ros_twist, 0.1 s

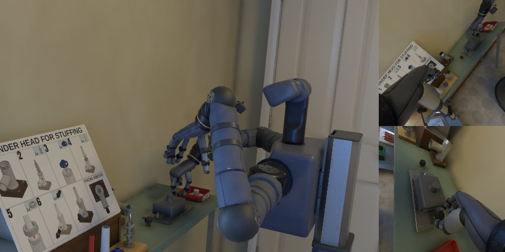R 492 -115 51, -1 0 -100, 66 75 0, 11, tips 15 29 124, 16 65 125, 7 45 63, -10 42 56, -22 42 51. L 250 350 317, 0 0 -100, -94 34 0, 96, tips 15 12 123, 21 -106 124, 4 -106 125, -13 -107 122, -28 -104 102. Base. Camera -262 1520 669, 40 -90 -19, -91 -42 7

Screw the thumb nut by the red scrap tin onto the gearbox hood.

right_twist: {linear: {x: -0.003, y: 0.000, z: -0.018}, angular: {x: 0.00, y: 0.00, z: 0.00}}
right_gripper: {position: 0.000}
right_thumb: {thumb_x: 0.000, thumb_y: 0.000, thumb_z: 0.000}
right_index: {index_x: 0.000, index_y: 0.000, index_z: 0.000}
right_middle: {middle_x: 0.000, middle_y: 0.000, middle_z: 0.000}
right_ring: {ring_x: 0.000, ring_y: 0.000, ring_z: 0.000}
right_little: {little_x: 0.000, little_y: 0.000, little_z: 0.000}
left_twist: {linear: {x: 0.000, y: 0.000, z: 0.000}, angular: {x: 0.00, y: 0.00, z: 0.00}}
left_gripper: {position: 0.096}
left_thumb: {thumb_x: 0.000, thumb_y: 0.000, thumb_z: 0.000}
left_index: {index_x: 0.000, index_y: 0.000, index_z: 0.000}
left_middle: {middle_x: 0.000, middle_y: 0.000, middle_z: 0.000}
left_ring: {ring_x: 0.000, ring_y: 0.000, ring_z: 0.000}
left_little: {little_x: 0.000, little_y: 0.000, little_z: 0.000}
cmd_vel: {linear: {x: 0.000, y: 0.000}, angular: {z: 0.00}}
